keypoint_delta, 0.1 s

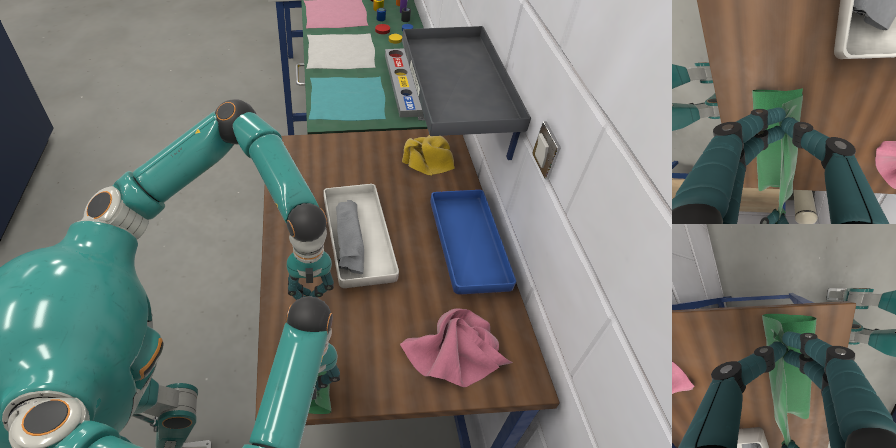R -52 963 462, -1 100 0, -100 -1 -7, 0, tips 0 -6 144, 12 7 145, -12 6 146. L -64 958 669, -2 100 0, 100 2 6, 0, tips 0 6 144, 12 -6 145, -12 -6 145. Base. Camera 1045, -1 74 68, 100 1 0

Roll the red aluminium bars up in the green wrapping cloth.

R493501499500500500500500500t500502499i500498499m500497499 L492502500500500500500500500t500497499i500503499m500503499
